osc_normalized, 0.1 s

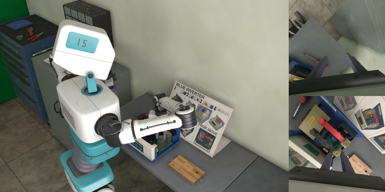R 394 -100 114, 0 0 -100, 69 -72 0, 31. L 358 354 178, 32 12 -94, 39 89 24, 80. Base. Camera -339 -1123 1285, 43 69 -58, 84 -55 -4

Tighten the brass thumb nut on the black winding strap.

[0.000, 0.000, 0.000, 0.000, -0.001, 0.330, 0.51, 0.000, 0.000, 0.000, 0.000, 0.000, 0.000, -0.26, 0.000, 0.000, 0.000]
